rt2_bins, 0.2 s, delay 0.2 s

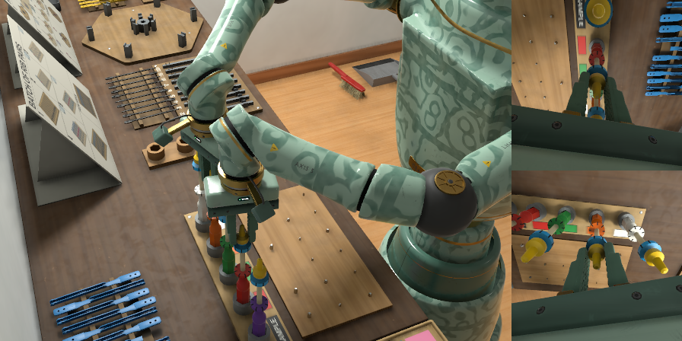R 590 -44 971, 0 0 -100, 32 -95 0, 21. L 591 105 971, 0 -1 -100, 98 -21 0, 21. Base. Camera 829 732 1706, -29 -69 -66, -92 39 0

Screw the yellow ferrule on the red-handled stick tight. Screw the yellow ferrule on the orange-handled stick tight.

0 128 128 128 129 129 45 220 127 128 127 129 127 46 221 128 128 128
